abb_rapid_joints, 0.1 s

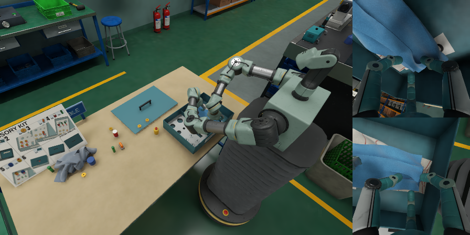R joints 87 -6 -125 98 -120 95 94, 365 -22 69, 0 -41 -91, -95 28 -12, 44, tips 0 -30 147, 26 15 147, -26 15 147. L joints 56 12 -71 70 -133 81 103, 535 -43 39, 0 -41 -91, 25 88 -40, 44, tips 0 31 146, 26 -15 146, -26 -15 146. Torso joints 455. Base. Camera 18 794 1062, 42 -48 -77, -70 -71 5
T_ROB_R: MoveAbsJ [87.2,-6.1,-125.1,97.6,-120.1,94.7,94.1], vmax, fine, tool0;
T_ROB_R: g_MoveTo 44.4;
T_ROB_R: Set_thumb [0.0,-30.1,146.6];
T_ROB_R: Set_index [26.0,15.0,146.9];
T_ROB_R: Set_middle [-26.5,15.0,146.7];
T_ROB_L: MoveAbsJ [55.8,11.6,-71.2,70.2,-132.9,81.2,102.9], vmax, fine, tool0;
T_ROB_L: g_MoveTo 44.2;
T_ROB_L: Set_thumb [0.0,30.6,146.4];
T_ROB_L: Set_index [25.7,-14.9,146.2];
T_ROB_L: Set_middle [-26.0,-14.9,146.3];
Set_torso [455.0];
Set_base [0.0,0.0,0.0];

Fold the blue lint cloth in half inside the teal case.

T_ROB_R: g_MoveTo 44.8;
T_ROB_R: Set_thumb [0.0,-31.0,147.3];
T_ROB_R: Set_index [26.3,15.3,147.0];
T_ROB_R: Set_middle [-26.8,15.1,146.8];
T_ROB_L: MoveAbsJ [55.8,10.5,-71.3,69.2,-133.3,80.8,103.2], vmax, fine, tool0;
T_ROB_L: g_MoveTo 44.7;
T_ROB_L: Set_thumb [0.0,31.0,146.8];
T_ROB_L: Set_index [26.0,-15.0,146.3];
T_ROB_L: Set_middle [-26.3,-15.1,146.4];
